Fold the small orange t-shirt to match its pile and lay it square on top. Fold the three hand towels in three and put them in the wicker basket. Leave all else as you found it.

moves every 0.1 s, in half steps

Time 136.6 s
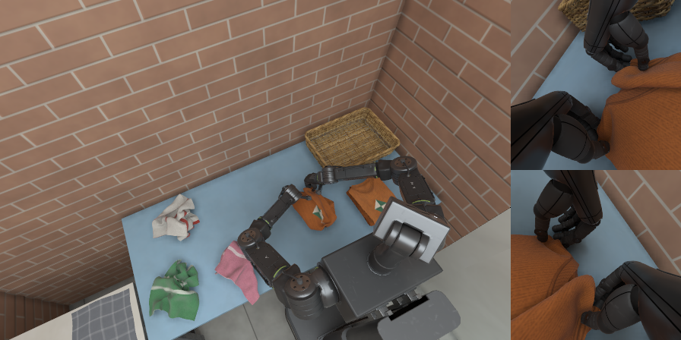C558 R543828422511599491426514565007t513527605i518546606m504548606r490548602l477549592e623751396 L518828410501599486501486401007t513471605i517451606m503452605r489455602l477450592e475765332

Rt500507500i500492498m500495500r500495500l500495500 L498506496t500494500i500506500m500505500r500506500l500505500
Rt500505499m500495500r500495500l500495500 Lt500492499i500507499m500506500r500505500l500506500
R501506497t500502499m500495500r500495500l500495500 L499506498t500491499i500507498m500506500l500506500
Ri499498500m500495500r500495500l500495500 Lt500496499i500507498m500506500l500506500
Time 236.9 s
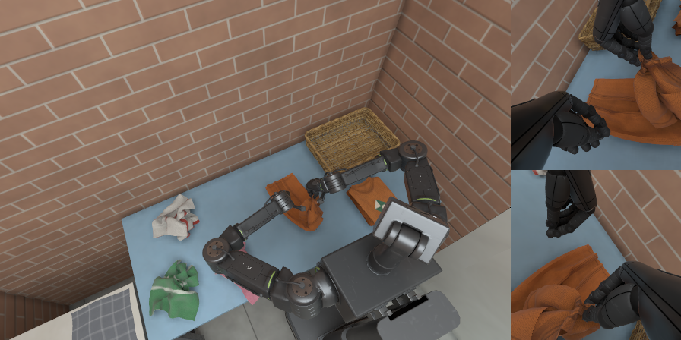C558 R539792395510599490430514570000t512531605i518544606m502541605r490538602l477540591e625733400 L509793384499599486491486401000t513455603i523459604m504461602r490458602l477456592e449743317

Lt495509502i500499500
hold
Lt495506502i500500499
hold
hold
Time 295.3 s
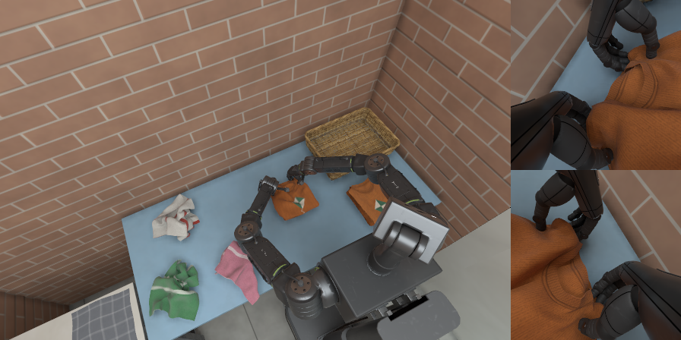C558 R523827434513599490421516560025t513520605i518558605m503557605r490557602l477559592e598746397 L496828421500599484497484401026t513480604i518440605m504442605r490444602l477443591e473757337

R505506496497500495500t500504500i500495500m500495500r500495500l500495500 L498508492493500499500t500496500i500503500m500505500r500506500l500505500
R505506496497500495500t500505500i500495500m500495500r500495500l500495500 L498506492493500499500t500496500i500503501m500505500r500506500l500504500
R506504495497500495500t500505500i500495500m500495500r500495500l500495500 L499506494494500501500t500496500m500505500r500506500l500505500
R505504496496500495500t500505500i500495500m500495500r500495500l500495500 L501506493494500501500t500496500i500503501m500505500r500506500l500504500
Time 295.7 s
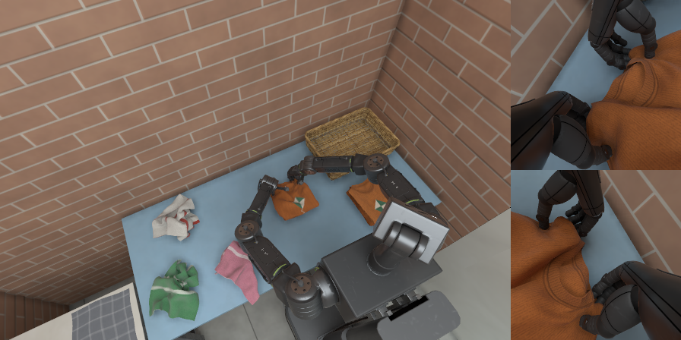C558 R524827433515598489422519559017t513523605i518554605m503551605r490551602l476553592e597746397 L496827420501598482497482402019t513477604i518443605m504448605r490451603l477448591e474757337

R505506496496500495500t500506500i500495500m500495500r500495500l500495500 L500508491492500502500t500496500i500505500m500505500r500506500l500504500
R505506496496500495500t500506500i500494500m500495500r500495500l500495500 Lt500495500i500506500m500505500r500506500l500504500
R505506496497500495500t500507500i500494500m500495500r500495500l500495500 L498508492494500501500t500495500i500506500m500506500r500506499l500504500
R506504495497500495500t500508499i500494499m500494499r500495500l501495500 L498506492494500501500t500495500i500505500m500506500r500506499l500505500
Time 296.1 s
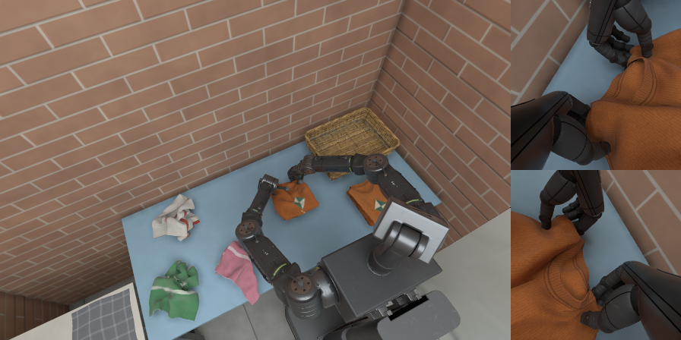C558 R524827433518598486422522559008t513527606i518548606m503547606r490545602l476547592e596746397 L496828419500598479497479402009t513473605i518449606m504454606r490458602l477453591e474757338

R506504495497500495500t500509499i500493499m500494499r500495500l501494500 L498506492494500501500t500494500i499506500m500506500l500505500
Rt500509499i500494499m500493499r500495500l500494500 Lt499494500i499506500m500507499l500505500
R504506498t500504499i500494499r500495500 L499508494t499493500i500507500m500507499l501505500
Ri499493498m500497499 Lt500491499i500508499
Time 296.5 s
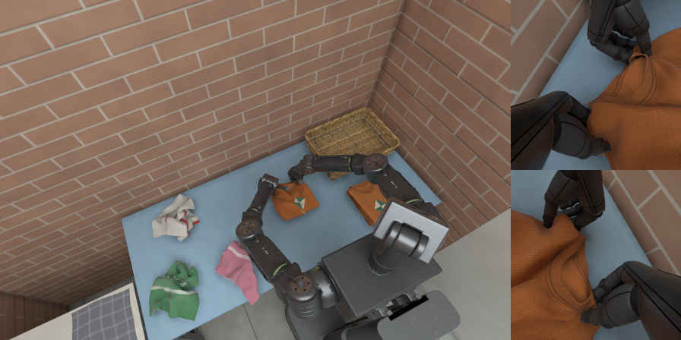C558 R525827433519597485423524559004t513528606i518545606m503544606r489540603l476541592e596746397 L496827419500597477497477403003t513471606i518453607m503458607r490462602l477459592e474756338

Rm500499499 Lt500495499i500509498
L500506496t500485496m500506497
Rt500509498i500499500m500498499 Lt502473489i498514494m501509495
Rt501521493i499492497m501494498 Lt504462481i497519491m502512493
Rt503532486i498486494m501491496 L498506496t504460479i497521490m502513493
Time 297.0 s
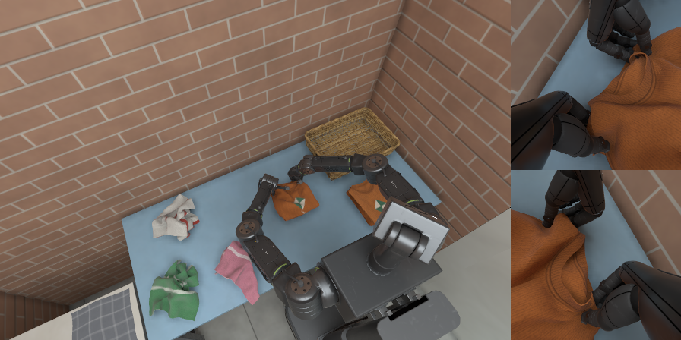C558 R525827433519597485423524559002t513529606i518543606m503543606r490538602l476540592e596746397 L496827419500597476497476403000t513470606i518456606m502459607r490462602l477460592e475756338

Rt505538480i498482490m501489494
Ri497483491
Rt505536481i495484492m501488494 Li497520490
hold
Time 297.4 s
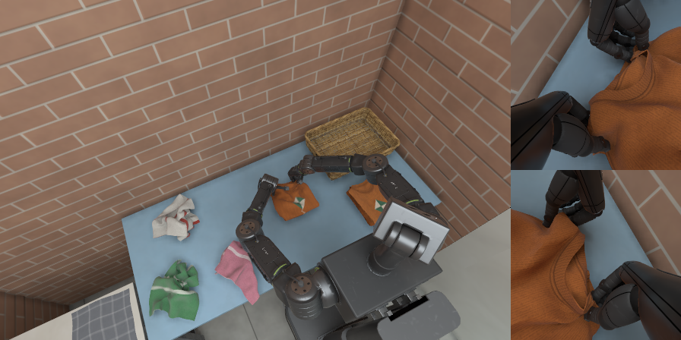C558 R525827433519597485423524559000t511532605i518543606m502543606r490538602l476540592e596746397 L496827419500597476497476403000t513470606i518456606m503459607r490462602l477460592e475756338

Ri498481491
Ri498481491
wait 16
R502498499501500502500 L501498497
R503488496 L500488496501498502500
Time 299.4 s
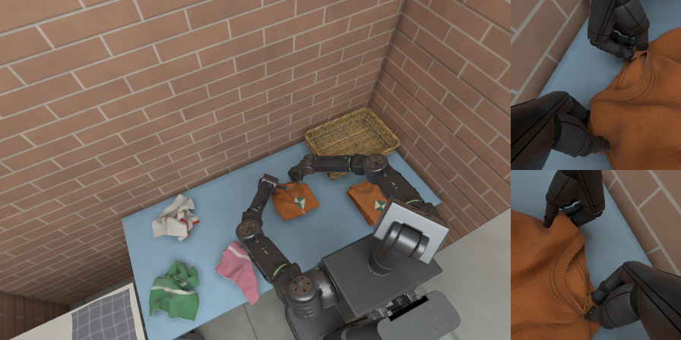C558 R525827432519597485423524559000t511532605i518543606m501543606r490538602l476540592e596746397 L496827419500597476497476403000t513470606i518456606m503458607r490462602l477460592e474756338

R505474496503500505500 L501474493503498501500
R506462493505500506500 L502460490505500502500
R507454488505500506500 L503452488509500500500
R508452485505500506500 L503450483509500500500
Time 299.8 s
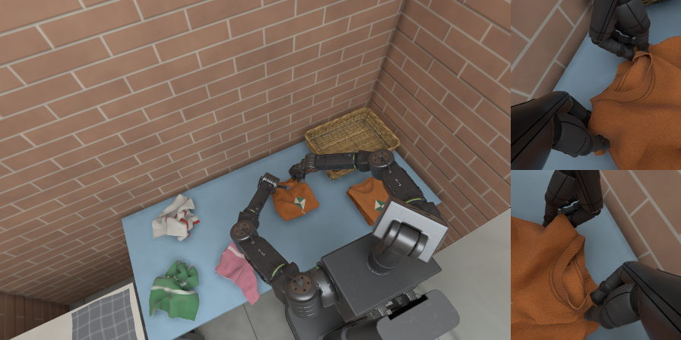C558 R526820432516598488422520559000t511532605i518543606m501543606r490538602l476540592e601743399 L496821417499598480498480402000t514468606i518455606m503460607r490462602l477460592e470754336

R509454482505500506500 L504456480509500500500
R509460482505500506500 L506462480508500498500
R510468484503500507500 L505470482506500499500
R509478487503500505500 L504476485506500499500
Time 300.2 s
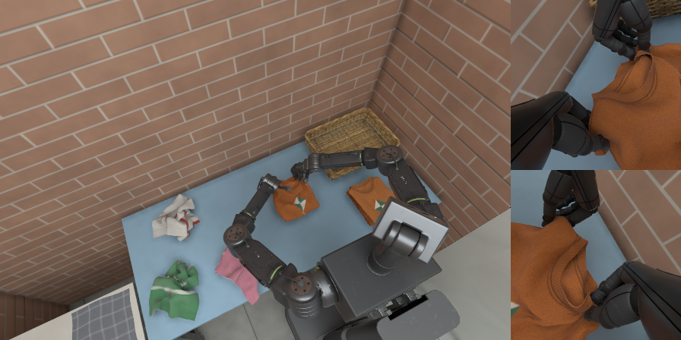C558 R527814429512599491421515560000t511532605i518543606m501543606r490538602l476540592e607739401 L496814415499599485498485401000t514468606i518455606m503460607r490462602l477460592e464752332

R507486490e511484504 L501486488
hold
hold
hold
hold
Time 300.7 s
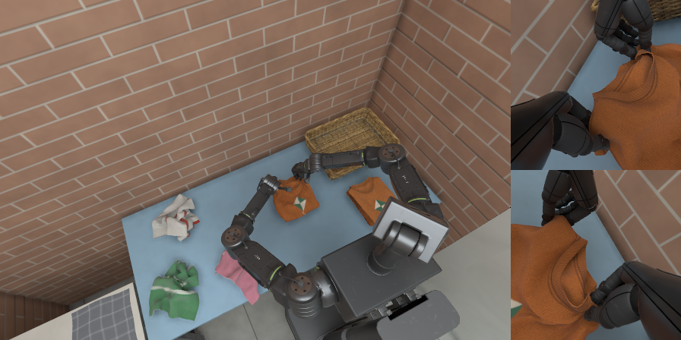C558 R527812429511599491421514560000t511532605i518543606m501543606r490538602l476540592e609737401 L497813414499599486498486401000t514468606i518455606m503460607r490462602l477460592e463752330

hold
R505486491501500502500t506533483 L505486491t503464481i497520490m502511493
R508470485504500503500i498482491 L508470483502500499500t503465482i497520491
R514448474504500505500t506532484i498483492 L511446473506500499500e473472484
R518432463505500506500m503489495 L516432464508500498500t503466483i497520491m502509494
